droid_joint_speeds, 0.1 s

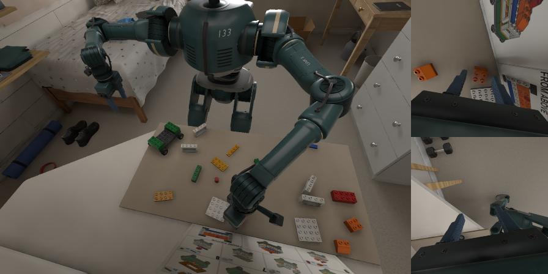R joints 127 94 -123 134 -89 95 122, 292 -360 130, 0 0 -100, -99 -14 0, 70. L joints 93 32 -111 68 -80 73 97, 572 234 38, 0 0 -100, 90 -45 0, 56. Torso joints 308. Base. Camera 744 225 653, -56 -25 -79, -32 95 -7

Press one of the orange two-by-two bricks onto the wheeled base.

[0.00, 0.00, 0.00, 0.00, 0.00, 0.00, -0.01, 0.36, -0.04, -0.02, -0.01, -0.03, -0.01, -0.04, 0.00, 0.60, 0.000, 0.000, 0.000, 0.00]
